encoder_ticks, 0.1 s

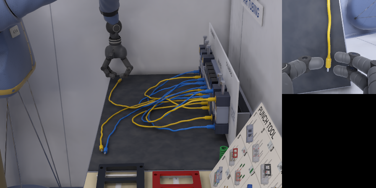R joints 115 -6 -121 111 -49 10 40, 552 217 35, 2 4 -100, -97 25 -1, 20, tips 0 -22 159, 15 20 160, -15 20 160. Torso joints 648. Base. Camera 774 -1792 821, -5 91 -40, 100 4 -3
3358,1975,673,3315,1492,2163,2501,20,0,-22,159,15,20,160,-15,20,160,648,0,0,2048

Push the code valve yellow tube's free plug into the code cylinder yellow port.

3354,1975,670,3315,1493,2158,2501,20,0,-22,158,15,20,160,-15,21,160,648,0,0,2048
